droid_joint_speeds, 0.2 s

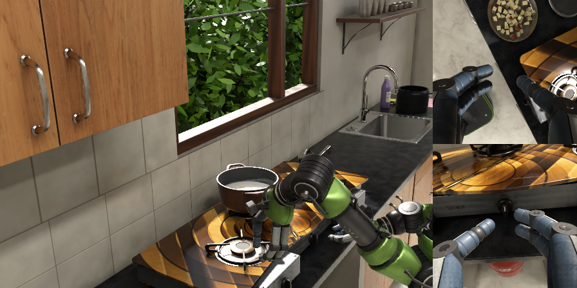R joints -14 -25 104 76 -28 22, 484 -100 846, 93 0 -38, 0 -100 0, 26, tips 0 -22 146, 12 20 146, -12 21 146. L joints 36 4 134 39 -99 130, 463 400 1051, 27 13 -95, 84 -51 17, 31, tips 0 25 145, 12 -24 147, -12 -24 147. Torso joints 648. Base. Camera -41 1261 1638, 56 -77 -32, -82 -58 -4

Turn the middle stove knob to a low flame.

[0.00, 0.00, 0.00, 0.00, 0.00, 0.00, 0.79, 0.000, 0.000, 0.000, 0.000, 0.000, 0.000, 0.000, 0.000, 0.000, 0.00, 0.00, 0.00, 0.00, 0.00, 0.00, 0.75, 0.000, 0.000, 0.000, 0.000, 0.000, 0.000, 0.000, 0.000, 0.000, 0.000, 0.000, 0.000, 0.00]
